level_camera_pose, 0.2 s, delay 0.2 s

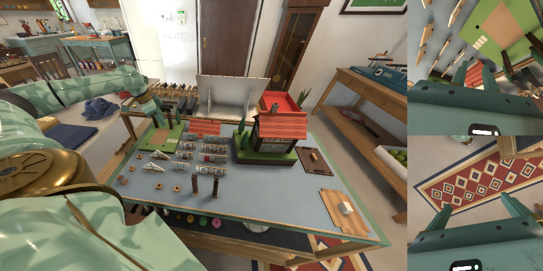R 478 298 -273, 1 100 0, 35 0 94, 110. L -186 363 505, 32 94 12, -33 -1 94, 33. Base. Head 39 42. Camera 541, 0 67 74, 100 0 0
R619574182501600500535500594110 L453591376532594512467499594033 B500500500 E500500

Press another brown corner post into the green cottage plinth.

L465591358533594493523500597048
